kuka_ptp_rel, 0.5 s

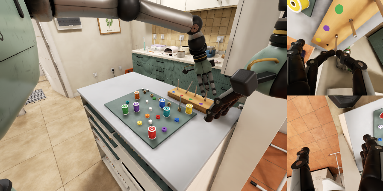R joints 122 40 -119 123 -71 16 80, 446 -191 244, 0 0 -100, 0 100 0, 126, tips 0 -75 145, 23 74 147, 0 74 147, -23 74 147. L joints 90 16 -115 45 -50 23 -5, 758 146 117, 22 -29 -93, 71 70 -5, 1, tips 0 11 145, 23 -78 145, 0 -8 146, -23 -87 141. Torso joints 864. Base. Camera 211 -253 422, 36 79 -49, 90 -44 -5

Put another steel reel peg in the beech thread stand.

L: PTP_REL {A1 -1.29, A2 -0.52, A3 -0.24, A4 -1.31, A5 0.90, A6 0.04, A7 -0.41}
L: GRIP(0.0)
L: SET_thumb({thumb_x 0.0, thumb_y 9.6, thumb_z 3.7})
L: SET_middle({middle_x 0.0, middle_y -13.8, middle_z 6.3})
